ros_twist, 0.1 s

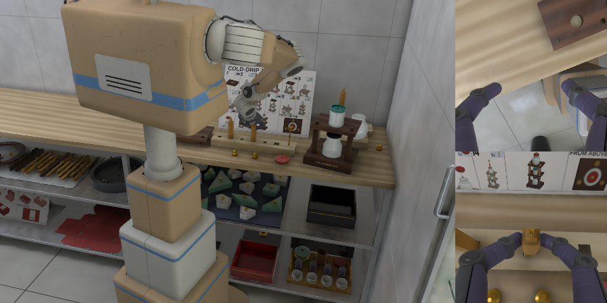R 497 -80 105, 69 18 -71, 25 -97 0, 14, tips 0 -16 145, 0 15 146. L 323 332 257, 11 -1 -99, -8 -100 0, 73, tips 0 45 146, 0 -44 147. Base. Camera -851 -753 838, 75 44 -49, 51 -86 0

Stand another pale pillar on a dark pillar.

right_twist: {linear: {x: 0.002, y: -0.001, z: 0.082}, angular: {x: 0.00, y: 0.00, z: 0.00}}
right_gripper: {position: 0.000}
right_thumb: {thumb_x: 0.000, thumb_y: 0.000, thumb_z: 0.000}
right_index: {index_x: 0.000, index_y: 0.000, index_z: 0.000}
left_twist: {linear: {x: 0.000, y: 0.000, z: 0.000}, angular: {x: 0.00, y: 0.00, z: 0.00}}
left_gripper: {position: 0.074}
left_thumb: {thumb_x: 0.000, thumb_y: 0.000, thumb_z: 0.000}
left_index: {index_x: 0.000, index_y: 0.000, index_z: 0.000}
cmd_vel: {linear: {x: 0.000, y: 0.000}, angular: {z: 0.00}}
